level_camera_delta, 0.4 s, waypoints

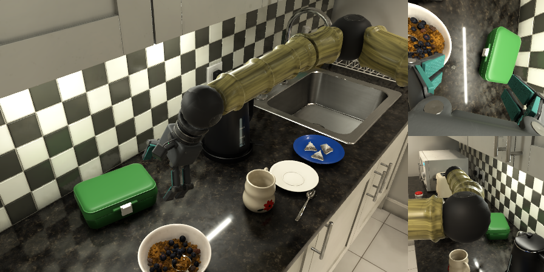R -100 569 658, -42 90 11, -48 -32 82, 112. Camera 751, 0 56 83, 100 0 0

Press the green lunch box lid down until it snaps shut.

R499501501500500500500
